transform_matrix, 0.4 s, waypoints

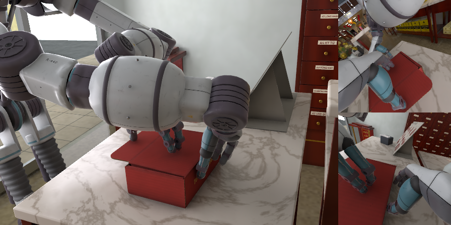R 801 -95 60, -33 0 -95, 9 100 -3, 70, tips 21 13 153, 30 103 154, 6 103 154. L 644 -110 101, 5 -1 -100, -98 18 -5, 118, tips 22 9 152, 30 -130 153, 5 -130 155. Base. Camera 1080 -775 482, -46 81 -36, 88 48 -6
right matrix: -0.942 0.086 -0.325 0.801 0.090 0.996 0.003 -0.095 0.324 -0.027 -0.946 0.060; gripper: 0.070; thumb: 0.021 0.013 0.153; index: 0.030 0.103 0.154; middle: 0.006 0.103 0.154
left matrix: -0.180 -0.982 0.051 0.644 -0.984 0.180 -0.006 -0.110 -0.003 -0.051 -0.999 0.101; gripper: 0.118; thumb: 0.022 0.009 0.152; index: 0.030 -0.130 0.153; middle: 0.005 -0.130 0.155
base: 0.000 0.000 0.000

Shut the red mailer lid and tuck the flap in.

right matrix: -0.942 0.079 -0.326 0.799 0.083 0.997 0.001 -0.094 0.324 -0.026 -0.946 0.060; thumb: 0.021 0.012 0.153
left matrix: -0.173 -0.954 0.246 0.646 -0.985 0.167 -0.046 -0.108 0.003 -0.250 -0.968 0.084; thumb: 0.022 0.008 0.152; index: 0.030 -0.129 0.154
